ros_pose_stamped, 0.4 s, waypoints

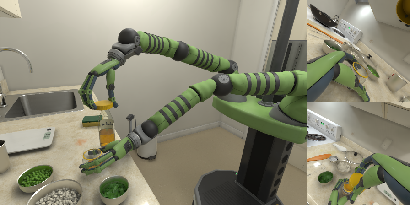R 901 -4 213, 9 21 -97, 96 25 14, 64, tips 13 1 145, 23 79 144, 6 81 144. L 970 2 23, 91 -29 -31, -34 -93 -12, 81, tips 15 6 145, 23 -90 145, 7 -90 145. Camera 1000 531 408, -44 -83 -34, -89 46 2
right_pose: {position: {x: 0.9011, y: -0.0036, z: 0.2126}, orientation: {x: -0.603, y: -0.789, z: -0.112, w: 0.028}}
right_gripper: {position: 0.0636}
right_thumb: {thumb_x: 0.0129, thumb_y: 0.0011, thumb_z: 0.1451}
right_index: {index_x: 0.0227, index_y: 0.0787, index_z: 0.1437}
right_middle: {middle_x: 0.0062, middle_y: 0.0805, middle_z: 0.1439}
left_pose: {position: {x: 0.9699, y: 0.0016, z: 0.0227}, orientation: {x: 0.789, y: -0.176, z: 0.586, w: 0.055}}
left_gripper: {position: 0.0807}
left_thumb: {thumb_x: 0.0153, thumb_y: 0.0056, thumb_z: 0.1454}
left_index: {index_x: 0.0232, index_y: -0.0897, index_z: 0.1448}
left_middle: {middle_x: 0.0066, middle_y: -0.0905, middle_z: 0.1453}

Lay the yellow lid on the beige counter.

right_pose: {position: {x: 0.9046, y: -0.1065, z: 0.2526}, orientation: {x: -0.633, y: -0.767, z: -0.100, w: 0.038}}
right_gripper: {position: 0.0486}
right_thumb: {thumb_x: 0.0132, thumb_y: 0.0110, thumb_z: 0.1470}
right_index: {index_x: 0.0217, index_y: 0.0702, index_z: 0.1421}
right_middle: {middle_x: 0.0063, middle_y: 0.0748, middle_z: 0.1427}
left_pose: {position: {x: 0.9344, y: 0.0199, z: 0.0427}, orientation: {x: 0.791, y: -0.173, z: 0.585, w: 0.053}}
left_gripper: {position: 0.1048}
left_thumb: {thumb_x: 0.0154, thumb_y: 0.0192, thumb_z: 0.1425}
left_index: {index_x: 0.0232, index_y: -0.1000, index_z: 0.1444}
left_middle: {middle_x: 0.0066, middle_y: -0.1004, middle_z: 0.1437}
